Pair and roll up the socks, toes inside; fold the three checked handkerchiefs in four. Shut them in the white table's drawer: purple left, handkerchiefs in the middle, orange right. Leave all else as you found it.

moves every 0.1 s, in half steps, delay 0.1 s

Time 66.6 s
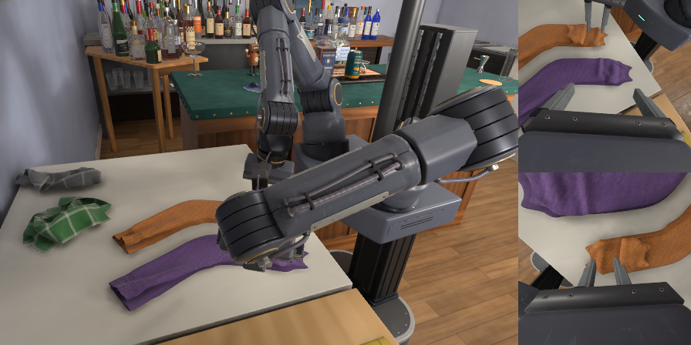C530 R509625421491600501401491514030e509516480 L507610369512574566598500482110e571540351

R517522499498500493500
R508512501499500496500
hold
R501498503
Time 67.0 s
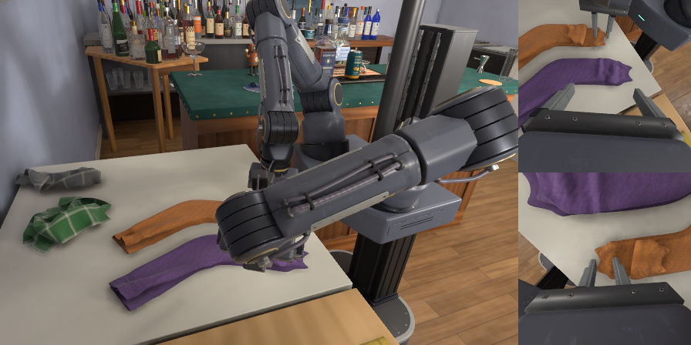C530 R512628420495600501401495514030e508518478 L507610369512574566598500482110e571540351

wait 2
R499500502
R499504502
R501508503
R501510503
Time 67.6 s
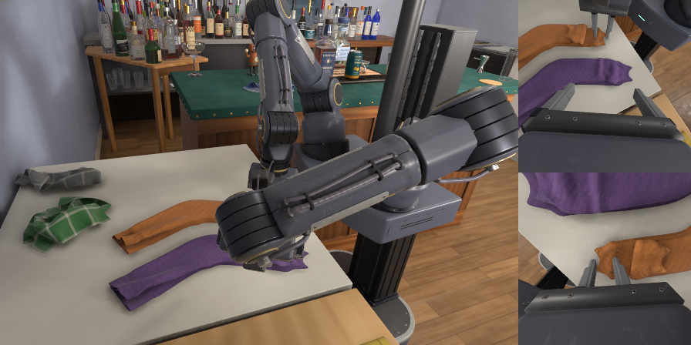C530 R511629420495600501401495514030e508518478 L507609369512574566598500482110e571540351

R501510503
R501510503
R501508503
R499504502
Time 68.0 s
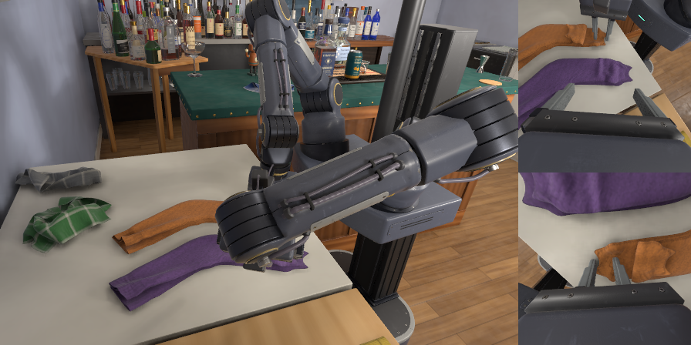C530 R512631420495600501401495514030e507519477 L507610369512574566598500482110e571540351

R499502502
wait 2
R499502502500500500493
R497502503500500500490
R495502503
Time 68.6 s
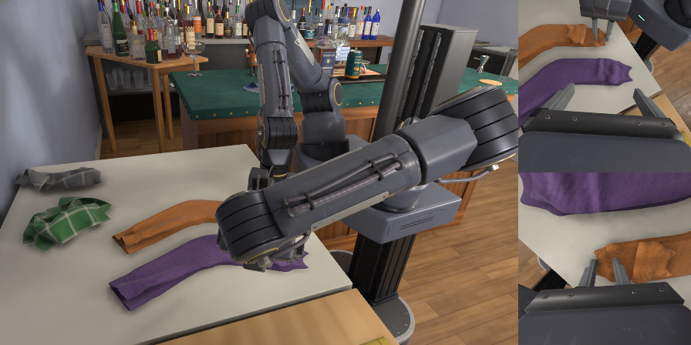C530 R511632420495600501401495514027e507520477 L507610369512574566598500482110e571540351

R493502502499500502490
R495502503499500502493
R494502504500500500491
R496502505498500499497
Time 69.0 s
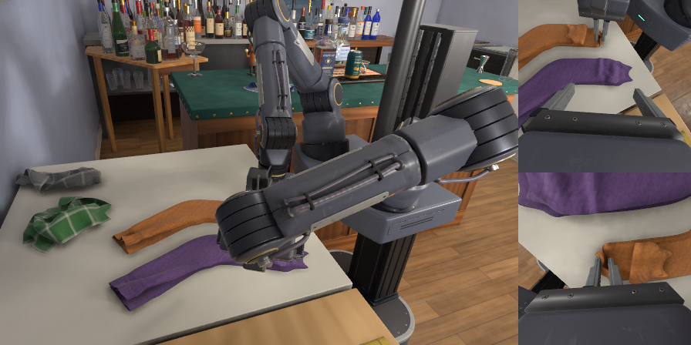C530 R510632420494600501401494514007e507520477 L507610369512574566598500482110e571540351

R496502505500500500497
R494502504
R495502503
R494502504500502500495
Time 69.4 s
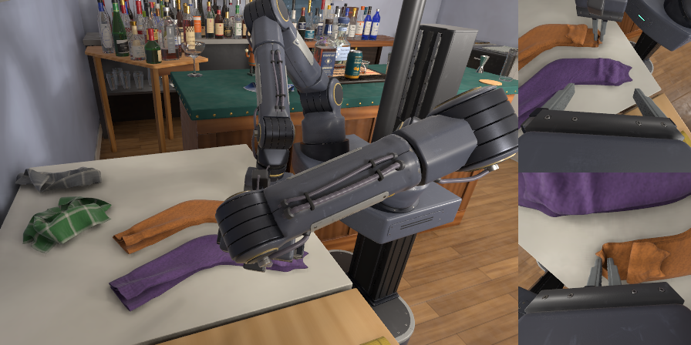C530 R509632420495600501401494514009e506520477 L507610369512574566598500482110e571540351

hold
hold
R499502504
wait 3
R499494504499500496500
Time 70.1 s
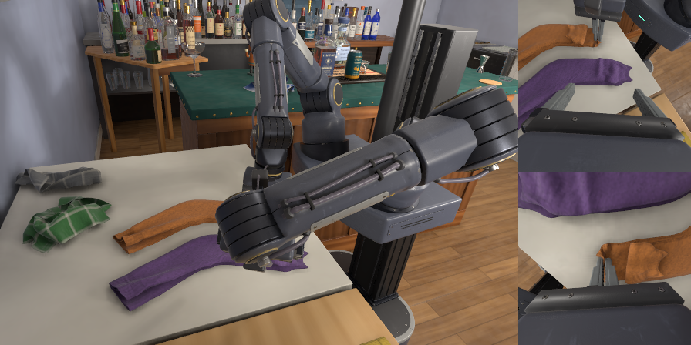C530 R508632421495600501401494515003e506520478 L507610369512574566598500482110e571540351

R499486504497500489500
R494476504496500482500
R492470504495498477500
R491472503496500475500
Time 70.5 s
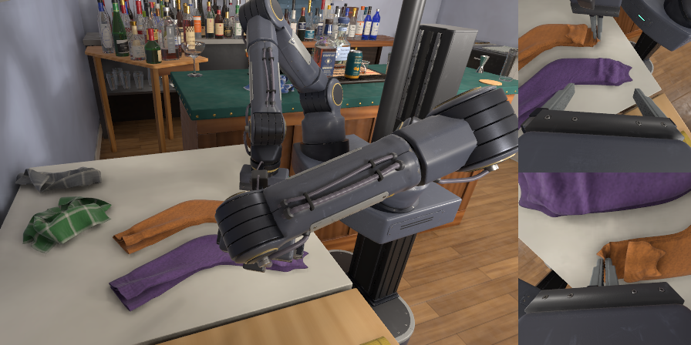C530 R508629421502600499401502515003e502520482 L507610369512574566598500482110e571540351

R489474503496500473500
R484478503496500473500
R482482504496500473500
R482488504496500473500
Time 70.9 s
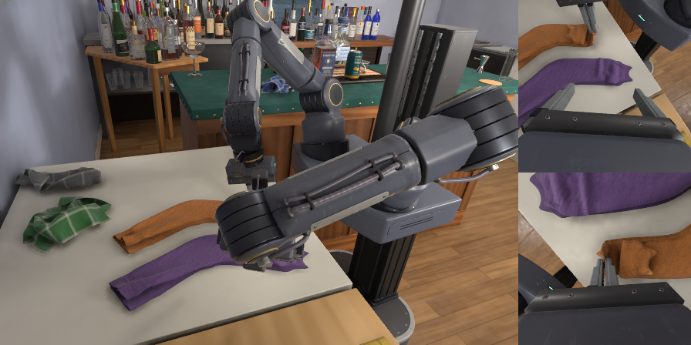C530 R505624421521598497403521514003e495524490 L507609369512574566598500482110e571540351

R484492505496500473500
R481492506496500473500
R481492506496500473500
R480494504496500473500
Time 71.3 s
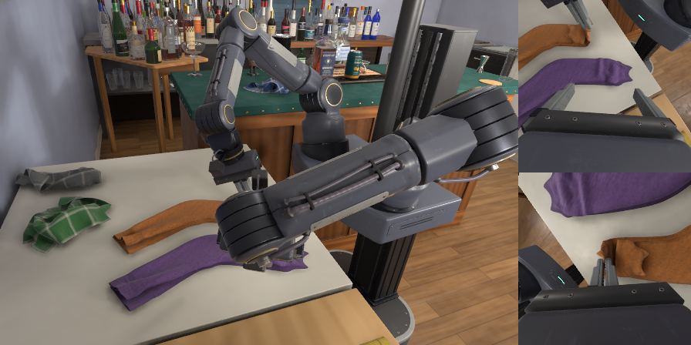C530 R500621422542590494411543513003e485534495 L507609369512574566598500482110e571540351

R480498504496500473500
R479502506496500473500e468554513
R478504508496500473500
R477508505496500475500
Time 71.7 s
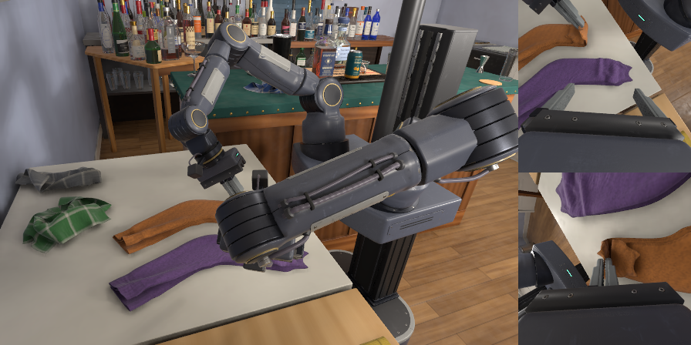C530 R495621423559580491421560512003e479544497 L507610369512574566598500482110e571540351

R477514505496500475500
R479518506497500478500
R482518504498500482500
R486516504497500489500
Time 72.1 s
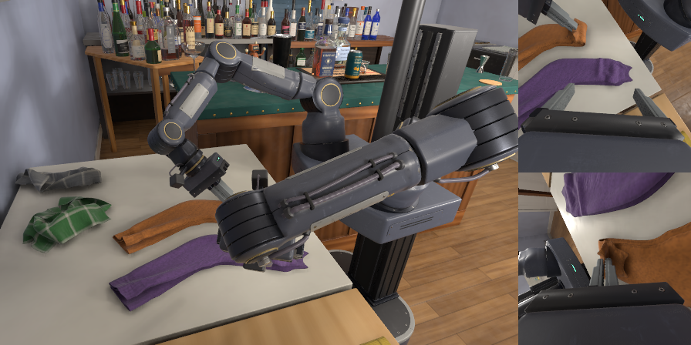C530 R490625423572568490433573510003e475555496 L507610369512574566598500482110e571540351

R492512504498500493500
R497506503
hold
R502500501500500500500
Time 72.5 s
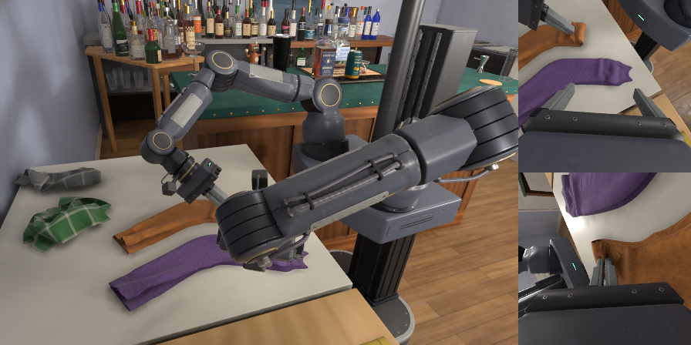C530 R488627424576565489436576509003e475558496 L507609369512574566598500482110e571540351

hold
R501498503500500500512
R504494501
R506492502
